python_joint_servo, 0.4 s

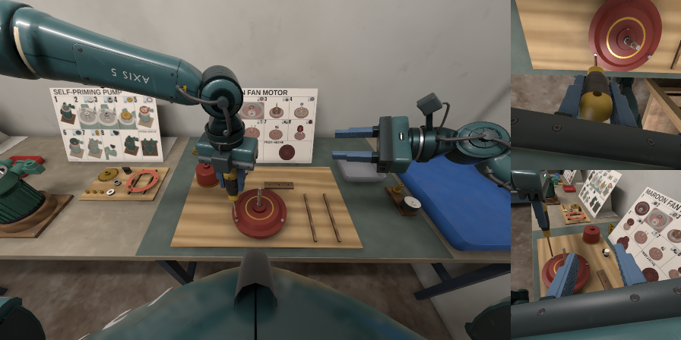R joints 24 72 -21 118 -52 42 -71, 443 -190 1091, 38 88 -28, 90 -29 32, 50. L joints 120 22 -114 110 -66 71 66, 386 54 1020, -1 1 -100, -21 -98 0, 32. Torso joints 405. Base. Head 0 45. Camera 111 0 1336, 71 0 -70, 0 -100 0
right.servo_j([0.418, 1.265, -0.364, 2.068, -0.915, 0.738, -1.234])
right.gripper.move(0.050)
left.servo_j([2.094, 0.384, -1.994, 1.916, -1.160, 1.240, 1.149])
left.gripper.move(0.032)
torso.move(0.405)
base.move(0.000, 0.000, 0.000)
head.move(0.001, 0.779)

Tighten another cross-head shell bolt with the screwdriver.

right.servo_j([0.416, 1.264, -0.365, 2.068, -0.915, 0.737, -1.236])
left.servo_j([2.192, 0.337, -2.111, 1.912, -1.066, 1.141, 1.986])
left.gripper.move(0.018)
